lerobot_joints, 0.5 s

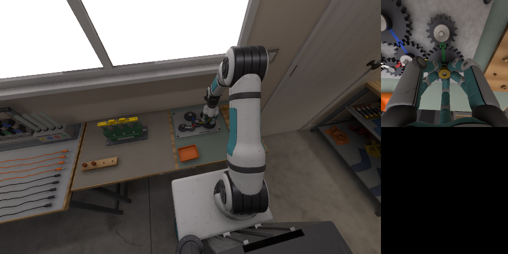R joints 9 43 105 0 32 130, 573 -81 48, 0 0 -100, -75 -66 0, 28, tips 0 -23 145, 21 -4 145, 14 16 145, -9 19 146, -21 -8 145. Torso joints 772. Base. Head -12 56. Camera 13 172 854, 55 -12 -83, -21 -98 0
{"j1.pos": 9.0, "j2.pos": 42.6, "j3.pos": 105.0, "j4.pos": 0.0, "j5.pos": 32.3, "j6.pos": 129.9, "grip.pos": 17, "thumb_x.pos": 0.0, "thumb_y.pos": -23.3, "thumb_z.pos": 145.3, "index_x.pos": 21.1, "index_y.pos": -4.4, "index_z.pos": 145.5, "middle_x.pos": 13.9, "middle_y.pos": 16.0, "middle_z.pos": 145.1, "ring_x.pos": -9.2, "ring_y.pos": 18.8, "ring_z.pos": 145.9, "little_x.pos": -20.8, "little_y.pos": -7.6, "little_z.pos": 145.4, "t1.pos": 772.1, "forward.pos": 0.0, "left.pos": 0.0, "turn_left.pos": 0.0, "pan.pos": -11.9, "tilt.pos": 56.0}

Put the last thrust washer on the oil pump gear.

{"j1.pos": 9.6, "j2.pos": 40.7, "j3.pos": 105.2, "j4.pos": 0.0, "j5.pos": 33.9, "j6.pos": 129.4, "grip.pos": 21, "thumb_x.pos": 0.0, "thumb_y.pos": -24.8, "thumb_z.pos": 146.7, "index_x.pos": 23.4, "index_y.pos": -6.9, "index_z.pos": 146.8, "middle_x.pos": 14.8, "middle_y.pos": 18.7, "middle_z.pos": 146.2, "ring_x.pos": -13.4, "ring_y.pos": 20.9, "ring_z.pos": 146.8, "little_x.pos": -22.5, "little_y.pos": -7.8, "little_z.pos": 146.4, "t1.pos": 772.1, "forward.pos": 0.0, "left.pos": 0.0, "turn_left.pos": 0.0, "pan.pos": -12.1, "tilt.pos": 56.1}
